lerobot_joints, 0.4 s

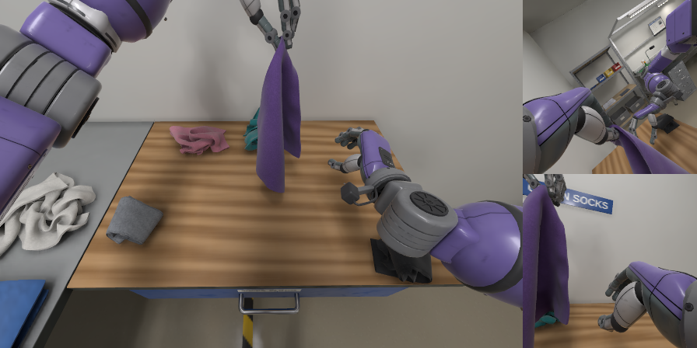R joints 59 63 -60 139 -18 -69 114, 502 -171 979, 66 31 -69, 74 -40 53, 36, tips 15 21 125, 21 73 126, 4 72 125, -12 73 121. L joints 113 13 -48 53 117 -91 -57, 555 -35 1180, -10 -41 -91, 22 88 -42, 0, tips 18 -40 125, 16 -54 126, 4 -45 124, -13 -47 122. Torso joints 424. Base. Head 0 50. Camera 166 0 1301, 64 0 -77, 0 -100 0
{"right_j1.pos": 59.0, "right_j2.pos": 63.3, "right_j3.pos": -60.4, "right_j4.pos": 138.8, "right_j5.pos": -18.3, "right_j6.pos": -69.3, "right_j7.pos": 113.7, "right_grip.pos": 38, "right_thumb_x.pos": 14.9, "right_thumb_y.pos": 21.3, "right_thumb_z.pos": 124.6, "right_index_x.pos": 21.1, "right_index_y.pos": 72.5, "right_index_z.pos": 125.5, "right_middle_x.pos": 4.0, "right_middle_y.pos": 72.4, "right_middle_z.pos": 125.1, "right_ring_x.pos": -12.4, "right_ring_y.pos": 72.7, "right_ring_z.pos": 121.5, "left_j1.pos": 113.0, "left_j2.pos": 13.1, "left_j3.pos": -48.4, "left_j4.pos": 52.7, "left_j5.pos": 117.5, "left_j6.pos": -90.6, "left_j7.pos": -57.2, "left_grip.pos": 0, "left_thumb_x.pos": 18.0, "left_thumb_y.pos": -40.2, "left_thumb_z.pos": 125.3, "left_index_x.pos": 16.5, "left_index_y.pos": -54.2, "left_index_z.pos": 126.4, "left_middle_x.pos": 3.7, "left_middle_y.pos": -45.4, "left_middle_z.pos": 124.2, "left_ring_x.pos": -12.8, "left_ring_y.pos": -47.0, "left_ring_z.pos": 122.1, "t1.pos": 424.3, "forward.pos": 0.0, "left.pos": 0.0, "turn_left.pos": 0.0, "pan.pos": -0.1, "tilt.pos": 49.9}

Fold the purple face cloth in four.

{"right_j1.pos": 58.1, "right_j2.pos": 59.0, "right_j3.pos": -58.6, "right_j4.pos": 140.2, "right_j5.pos": -14.6, "right_j6.pos": -74.5, "right_j7.pos": 121.9, "right_grip.pos": 38, "right_thumb_x.pos": 14.8, "right_thumb_y.pos": 21.3, "right_thumb_z.pos": 124.3, "right_index_x.pos": 21.3, "right_index_y.pos": 72.6, "right_index_z.pos": 125.7, "right_middle_x.pos": 4.0, "right_middle_y.pos": 72.8, "right_middle_z.pos": 125.0, "right_ring_x.pos": -13.0, "right_ring_y.pos": 72.8, "right_ring_z.pos": 121.6, "left_j1.pos": 113.1, "left_j2.pos": 13.0, "left_j3.pos": -48.4, "left_j4.pos": 52.6, "left_j5.pos": 117.5, "left_j6.pos": -90.6, "left_j7.pos": -57.2, "left_grip.pos": 0, "left_thumb_x.pos": 18.0, "left_thumb_y.pos": -65.5, "left_thumb_z.pos": 114.3, "left_index_x.pos": 19.3, "left_index_y.pos": -36.2, "left_index_z.pos": 119.4, "left_middle_x.pos": 4.5, "left_middle_y.pos": -40.9, "left_middle_z.pos": 121.8, "left_ring_x.pos": -12.8, "left_ring_y.pos": -46.9, "left_ring_z.pos": 122.1, "t1.pos": 424.2, "forward.pos": 0.0, "left.pos": 0.0, "turn_left.pos": 0.0, "pan.pos": -0.1, "tilt.pos": 49.8}
